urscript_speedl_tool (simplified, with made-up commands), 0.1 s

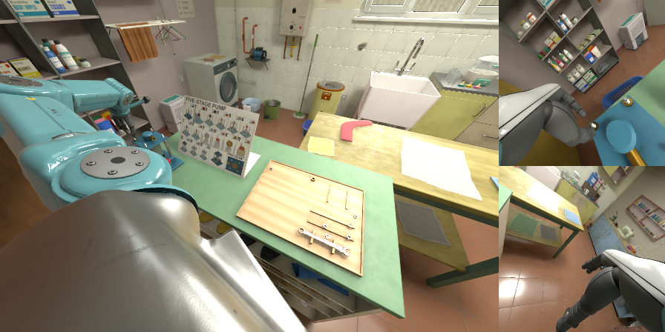R 536 316 -240, 0 100 0, 92 0 39, 96, tips 15 -12 123, 21 106 124, 4 106 125. L -510 404 608, 0 100 0, 88 0 -48, 14, tips 15 -26 124, 15 -67 126, 6 -43 74. Base. Head 53 45. Camera 1458, 0 70 71, 100 0 0

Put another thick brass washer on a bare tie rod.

right: speedl(in_tool([0.000, 0.000, 0.000, 0.00, 0.00, 0.00]), a=5)
right: rq_move(0)
right: set_thumb([0.000, 0.000, 0.000])
right: set_index([0.000, 0.000, 0.000])
right: set_middle([0.000, 0.000, 0.000])
left: speedl(in_tool([0.026, 0.151, -0.095, 0.00, 0.00, 0.24]), a=5)
left: rq_move(218)
left: set_thumb([0.000, 0.000, 0.000])
left: set_index([0.000, 0.000, 0.000])
left: set_middle([0.000, 0.000, 0.000])
set_base([0.000, 0.000, 0.00])
set_head([0.00, 0.00])
